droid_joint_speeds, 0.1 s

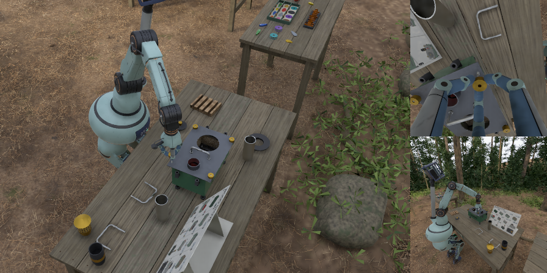R joints 38 13 99 8 59 -168, 364 -281 224, 0 0 -100, -59 81 0, 21, tips 0 -16 146, 17 10 146, -16 10 146. Torso joints 167. Base. Camera 955 -1329 1575, -27 65 -71, 90 42 5

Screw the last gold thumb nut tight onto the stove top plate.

[-0.04, 0.06, 0.06, -0.05, -0.14, 0.06, 0.96, 0.000, 0.000, 0.000, 0.000, 0.000, 0.000, 0.000, 0.000, 0.000, 0.000, 0.000, 0.000, 0.00]
